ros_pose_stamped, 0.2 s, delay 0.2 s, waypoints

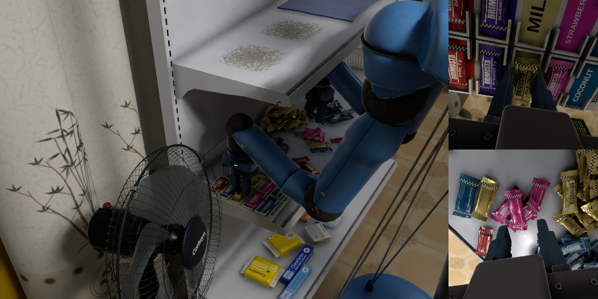R 475 -325 797, 10 -3 -99, 94 -31 11, 36. L 507 89 746, 0 0 -100, -100 -1 0, 26. Base. Camera -126 999 1669, 49 -65 -57, -82 -57 -5
right_pose: {position: {x: 0.4753, y: -0.3249, z: 0.7970}, orientation: {x: 0.810, y: 0.584, z: 0.034, w: 0.042}}
right_gripper: {position: 0.0364}
left_pose: {position: {x: 0.5067, y: 0.0890, z: 0.7456}, orientation: {x: -0.709, y: 0.705, z: 0.000, w: 0.000}}
left_gripper: {position: 0.0264}
base: {forward: 0.0000, left: 0.0000, turn_left: 0.000}

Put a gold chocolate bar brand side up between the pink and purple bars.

right_pose: {position: {x: 0.4751, y: -0.3245, z: 0.7971}, orientation: {x: 0.811, y: 0.583, z: 0.036, w: 0.042}}
left_pose: {position: {x: 0.5064, y: 0.0896, z: 0.7354}, orientation: {x: -0.710, y: 0.704, z: -0.004, w: 0.000}}
left_gripper: {position: 0.0166}
base: {forward: 0.0003, left: 0.0002, turn_left: 0.000}
